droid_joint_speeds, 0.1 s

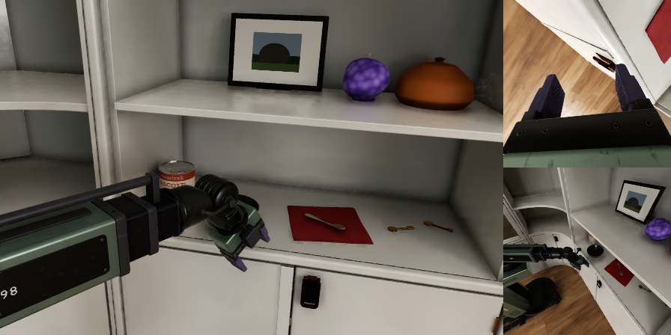R joints 32 34 28 0 -58 -90, 522 -300 48, 45 -28 -85, 71 -46 53, 70. Torso joints 468. Camera -200 -437 506, 92 18 -35, 20 -98 4

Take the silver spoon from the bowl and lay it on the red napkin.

[0.00, -0.036, -0.036, 0.00, 0.00, 0.00, 0.22, 0.000]
